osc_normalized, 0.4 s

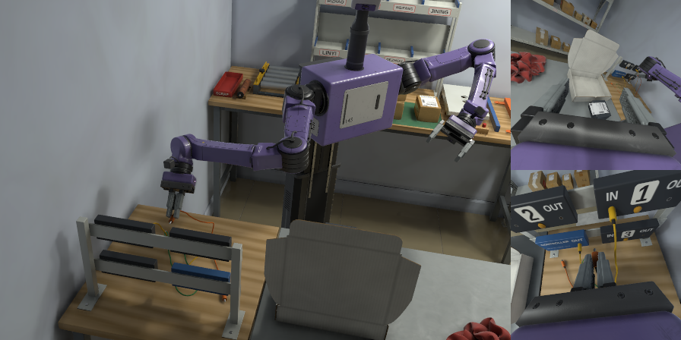R 192 -761 236, 56 -46 -69, -64 -77 0, 11. L 460 53 397, 31 -92 -25, -87 -38 32, 94. Base. Camera 1415 -1247 1222, -72 45 -53, 51 86 4

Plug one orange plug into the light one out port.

[-0.218, -0.503, 0.059, -0.010, -0.014, -0.040, 1.00, 0.000, 0.000, 0.000, 0.000, 0.000, 0.000, -1.00, 0.000, 0.000, 0.000]
